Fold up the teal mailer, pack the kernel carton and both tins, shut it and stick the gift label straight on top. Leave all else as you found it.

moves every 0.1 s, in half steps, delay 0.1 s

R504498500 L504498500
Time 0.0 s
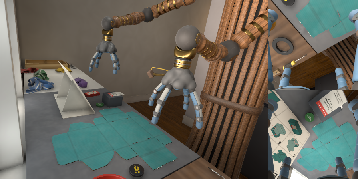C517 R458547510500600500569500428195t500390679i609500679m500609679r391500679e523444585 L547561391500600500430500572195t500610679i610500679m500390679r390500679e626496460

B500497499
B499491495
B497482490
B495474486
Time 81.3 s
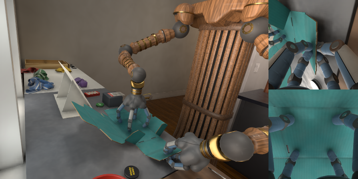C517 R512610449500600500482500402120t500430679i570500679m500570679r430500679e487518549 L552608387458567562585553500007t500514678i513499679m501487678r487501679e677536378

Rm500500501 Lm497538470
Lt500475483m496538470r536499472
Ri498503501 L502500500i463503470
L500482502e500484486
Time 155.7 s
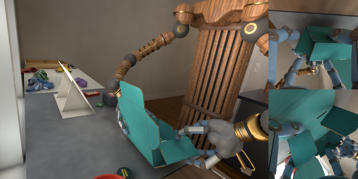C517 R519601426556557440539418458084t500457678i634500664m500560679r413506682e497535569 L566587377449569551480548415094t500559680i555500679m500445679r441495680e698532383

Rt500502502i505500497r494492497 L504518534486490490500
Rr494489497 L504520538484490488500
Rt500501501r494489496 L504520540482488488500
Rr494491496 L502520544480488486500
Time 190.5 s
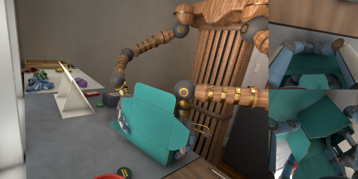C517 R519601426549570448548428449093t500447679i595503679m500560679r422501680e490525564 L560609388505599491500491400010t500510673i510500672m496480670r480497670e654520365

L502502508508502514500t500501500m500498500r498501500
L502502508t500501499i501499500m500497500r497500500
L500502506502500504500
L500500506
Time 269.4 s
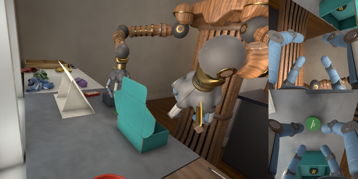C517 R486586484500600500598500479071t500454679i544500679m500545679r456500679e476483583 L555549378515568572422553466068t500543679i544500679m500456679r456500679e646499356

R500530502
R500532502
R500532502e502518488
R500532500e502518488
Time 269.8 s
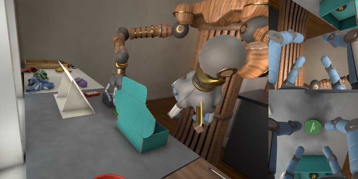C517 R486592484500600500598500479080t500450679i550500679m500550679r451500679e477488582 L555549378515568572422553466068t500543679i544500679m500456679r456500679e646499356

R502532500e502520488
R502532502500502500500e502520490
R502530502
R502530502
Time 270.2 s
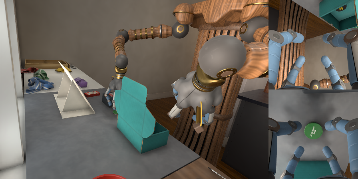C517 R486600483501600500598500479080t500450679i550500679m500550679r451500679e477491580 L555549378515568572422553466068t500543679i544500679m500456679r456500679e646499356

R502532502
R500534502
R500528502
R500522502
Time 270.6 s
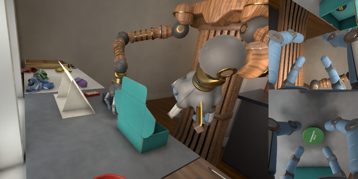C517 R486607483501600500598500479080t500450679i550500679m500550679r451500679e478496579 L555549378515568572422553466068t500543679i544500679m500456679r456500679e646499356

R502514502
R502508502
Rr499500500
hold
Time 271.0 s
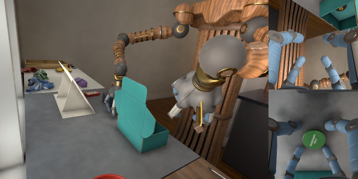C517 R486611483500600500598500479080t500450679i550500679m500550679r451500679e479498579 L555549378515568572422553466068t500543679i544500679m500456679r456500679e646499356

hold
Rt500505500i495500500m500495500r504500500
R500500504t500510500i489500500m500490500r510500500
Rt500512500i487500500m500488500r512500500
Rt500512500i487500500m500487500r512500500
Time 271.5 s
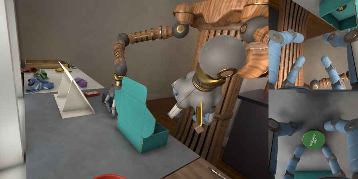C517 R486611483501600500598500479072t500455679i546500679m500546679r454500679e479498579 L555549378515568572422553466068t500543679i544500679m500456679r456500679e646499356

R502500502t500512500i487500500m500487500r512500500
Rt500511500i488500500m500488500r512500500
Rt500505497i492501496m500492496r507500496
Rt500510493i483501490m500483490r515500491
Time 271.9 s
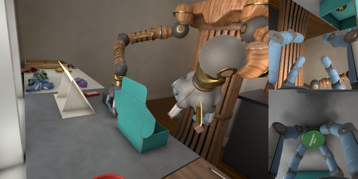C517 R486610483501600500598500479051t500465681i536499681m500536681r465500680e479498579 L555549378515568572422553466068t500543679i544500679m500456679r456500679e646499356

Rt500515490i476501486m500476486r522500487
R500500502t500515492i478500488m500477488
Rr521500490
Ri479500490m500478490
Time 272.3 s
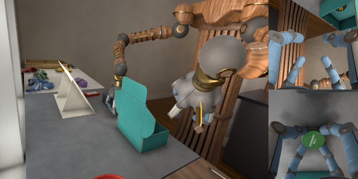C517 R486611483501600500598500479049t500466678i534500678m500535678r465500678e479498579 L555549378515568572422553466068t500543679i544500679m500456679r456500679e646499356

Ri479501490
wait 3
R500494502
R502488502
R502478502
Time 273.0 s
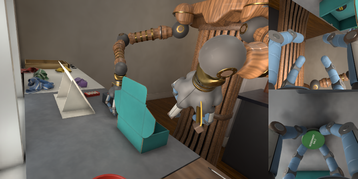C517 R485610483500600500598500479049t500466678i534500678m500535678r466500678e479498579 L555549378515568572422553466068t500543679i544500679m500456679r456500679e646499356

R502470502
R500460502
R502456502e494474500
R502470502e494478494
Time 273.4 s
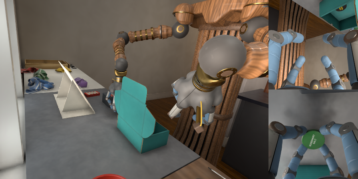C517 R486603483500600500598500478049t500466678i534500678m500535678r466500678e478495580 L555549378515568572422553466068t500543679i544500679m500456679r456500679e646499356

Re498494494
hold
hold
hold
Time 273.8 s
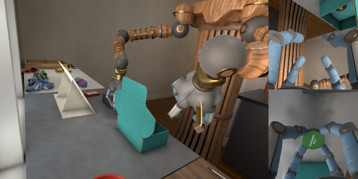C517 R486601483500600500598500479049t500466678i534500678m500535678r466500678e477492580 L555549378515568572422553466068t500543679i544500679m500456679r456500679e646498356

hold
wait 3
R516468490
R530436478
R538424468
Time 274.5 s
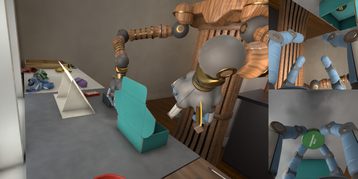C517 R487599482501600500598500478049t500466678i534500678m500535678r466500678e477491580 L555549378515568572422553466068t500543679i544500679m500456679r456500679e646498356

R540432462
R546446452e490476442
R548460442
R548476434
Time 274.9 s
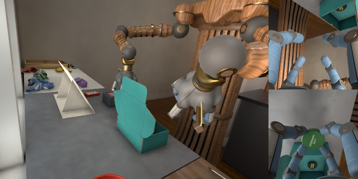C517 R497583472500600500598500479049t500466678i534500678m500535678r466500678e475484572 L555549378515568572422553466068t500543679i544500679m500456679r456500679e646499356

R548488428
R550494430
R550492430e509508412
R550494430e511504414
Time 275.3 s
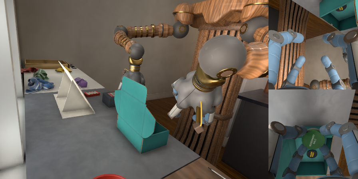C517 R507581456500600501598500478049t500466678i534500678m500535678r466500678e475486555 L555549378515568572422553466068t500543679i544500679m500456679r456500679e646499356

R548498430e515508416
R544510432
R536526438
R520552458
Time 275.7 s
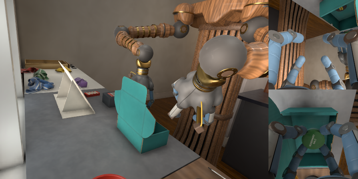C517 R517582440500600501598500479049t500466678i534500678m500535678r466500678e478487536 L556549378515568572422553466068t500543679i544500679m500456679r456500679e646498356

R504570478
R500572492e516538482
R498566498
R498562502
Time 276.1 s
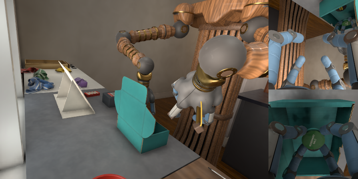C517 R518597435501600501598500479049t500466678i534500678m500535678r466500678e483496528 L555549378515568572422553466068t500543679i544500679m500456679r456500679e646498356

R500558504
R502544504
R500528504
R500516504
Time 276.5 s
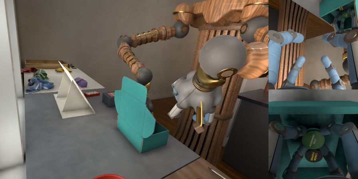C517 R518608435501600501598500479049t500466678i534500678m500535678r466500678e485503528 L555549378515568572422553466068t500543679i544500679m500456679r456500679e646498356

R500508504
hold
R500500502
hold
hold
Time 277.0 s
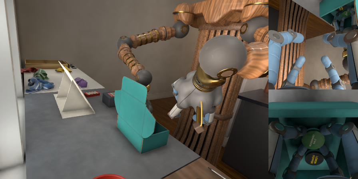C517 R518610435500600500598500479049t500466678i534500678m500535678r466500678e486504528 L555549378515568572422553466068t500543679i544500679m500456679r456500679e646498356

Rt500511495i484500493m500483492r516500493
Rt500504499i494500498m500494498r506500498
Rt500499500i501500500m500501500r499500500
Rt500499500i501500500m500501500r499500500
Rt500498500i501500500m500501500r498500500
Rt500498500i502500500m500502500r498500500
Rt500494500i506500500m500506500r494500500
Rt500494500i506500500m500508500r494500500
Rm500505500
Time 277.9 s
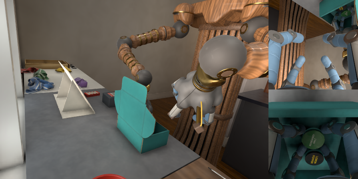C517 R518610435500600500598500479058t500462679i538499679m500539679r461500678e486504528 L555549378515568572422553466068t500543679i544500679m500456679r456500679e646498356

Rt500498500
Rt500499500i501501500
hold
hold
Ri501500500
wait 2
R502492504
R502464504e492476498
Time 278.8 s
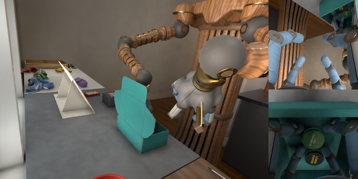C517 R518610435500600500598500479068t500457679i544500679m500544679r457500678e486504528 L555549378515568572422553466068t500543679i544500679m500456679r456500679e646498356

R500434502
R500420504
R502418510500500500500
R506412530e480452522
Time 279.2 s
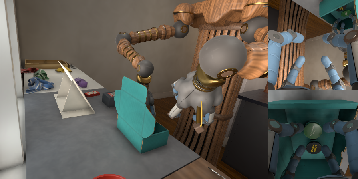C517 R518596435500600500598500478068t500457679i544500679m500544679r457500678e483498529 L555549378515568572422553466068t500543679i544500679m500456679r456500679e646498356

R506408554500504500500e474446542
R487426582502514500500e472458572
R463450600502524498500e475474598
R445472608500532498500e481486616
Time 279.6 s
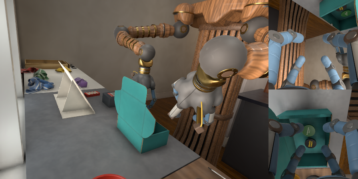C517 R517579448499600500596501472068t500457679i544500679m500544679r457500678e478487540 L556549378515568572422553466068t500543679i544500679m500456679r456500679e646499356

R435486610502536498500e489492618
R433492608502538498500e497494618
R433494606502538500500e503492618
R431494606502536500500e511494614
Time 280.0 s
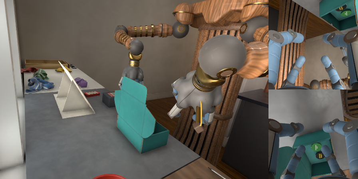C517 R503576471500600499585500447068t500457679i544500679m500544679r457500678e475484567 L555549378515568572422553466068t500543679i544500679m500456679r456500679e646498356

R429494604502536500500e517492612
R427496602500538500500e523490606
R423498598500540500500e527492600
R417500595502540500500e529496588
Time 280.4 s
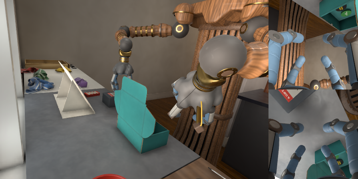C517 R487575493500600499566499425068t500457679i544500679m500544679r457500678e479482593 L555549378515568572422553466068t500543679i544500679m500456679r456500679e646498356

R415502593502538500500e528496574
R413504589502538500500e528498566
R411506587502538500500e526498556
R411504585500540502500e524498546
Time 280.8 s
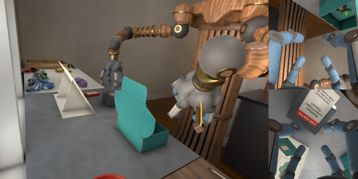C517 R468576513501600500542499409068t500457679i544500679m500544679r457500678e486481612 L555549379515568572422553466068t500543679i544500679m500456679r456500679e646499356

R409504585500540502500e522504538
R409504585500538502500e520504532
R411508585500538502500e516506524
R413518583502532502500e512512516
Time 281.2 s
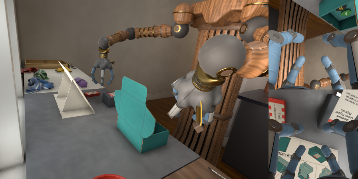C517 R447577532501600499513499401068t500457679i544500679m500544679r457500678e492481623 L555549379515568572422553466068t500543679i544500679m500456679r456500679e646498356

R416532581502524502500e508516508
R420548576500514502500e504528498
R430558566500506502500e500534490
R460540540
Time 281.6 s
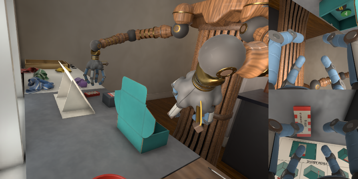C517 R429586549501600499497499400068t500457679i544500679m500544679r457500678e494485626 L555549379515568572422553466068t500543679i544500679m500456679r456500679e646498356

hold
hold
hold
hold
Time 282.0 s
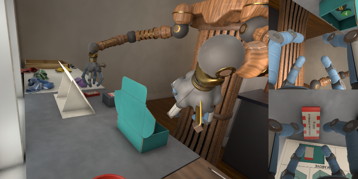C517 R425589552500600500497500400068t500457679i544500679m500544679r457500678e495488625 L555549379515568572422553466068t500543679i544500679m500456679r456500679e646499356

hold
hold
R502498498
hold
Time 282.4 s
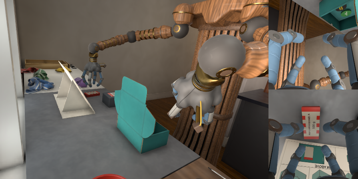C517 R425589552500600500497500400068t500457679i544500679m500544679r457500678e495488625 L555549379515568572422553466068t500543679i544500679m500456679r456500679e646499356

hold
hold
R502508502t500494500i506500500m500506500r494500500
R500516506t500488500i511500500m500512500r488500500
R500520508t500484500i516500500m500516500r483500500
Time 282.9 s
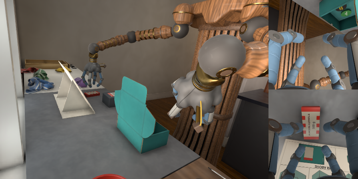C517 R425591552500600500497500400073t500453679i546500679m500546679r454500678e495488625 L555549379515568572422553466068t500543679i544500679m500456679r456500679e646499356

R500518510t500483500i518500500m500518500r481500500
R502518508t500487500i514500500m500514500r486500500
R502518506i509500500
R502520502
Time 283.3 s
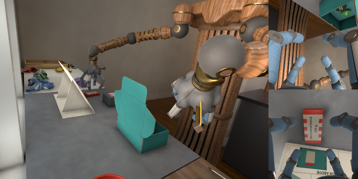C517 R425595554500600500497500400108t500436679i564500679m500564679r436500679e495491625 L555549379515568572422553466068t500543679i544500679m500456679r456500679e646499356

R500520502
R500520502
R502520500
R504520500e494510486
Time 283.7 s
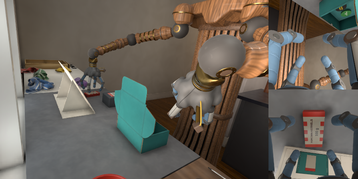C517 R425600554500600500497500400115t500433679i567500679m500567679r433500679e496494624 L555549379515568572422553466068t500543679i544500679m500456679r456500679e646499356

R504520500e494508486
R502522500
R502526500
R502524502
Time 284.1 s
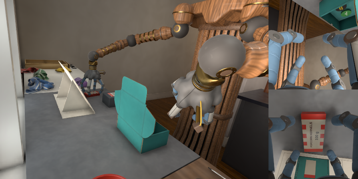C517 R425606554500600500497500400115t500433679i567500679m500567679r433500679e495496623 L555549379515568572422553466068t500543679i544500679m500456679r456500679e646498356

R502522502
R502516500
R502508500
R502502500
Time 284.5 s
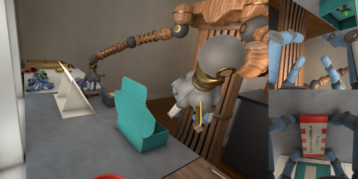C517 R425610554500600500497500400115t500433679i567500679m500567679r433500679e496500621 L555549379515568572422553466068t500543679i544500679m500456679r456500679e646498356

hold
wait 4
R502496502
hold
hold
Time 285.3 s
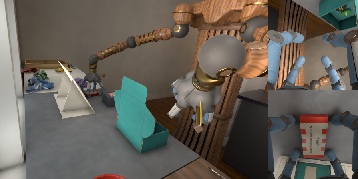C517 R425611554500600500497500400115t500433679i567500679m500567679r433500679e496500621 L555549379515568572422553466068t500543679i544500679m500456679r456500679e646498356

hold
Rt500506500i494500500m500494500r505500500
Rt500511500i489500500m500489500r511500500
Rt500512500i488500500m500488500r512500500
Rt500512500i488500500m500488500r512500500
Rt500512500i488500500m500488500r512500500
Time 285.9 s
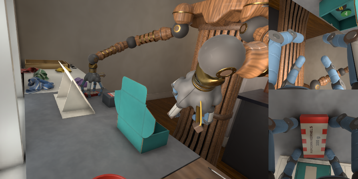C517 R425610555500600500497500400097t500442679i559500679m500559679r441500679e496500621 L555549379515568572422553466068t500543679i544500679m500456679r456500679e646498356

Rt500512500i488500500m500488500r512500500
Rt500501500i500499500m500497500r507500500
Rt500506498i490499497m499491497r508501498
Rt500513494i480498492m499480492r517501493
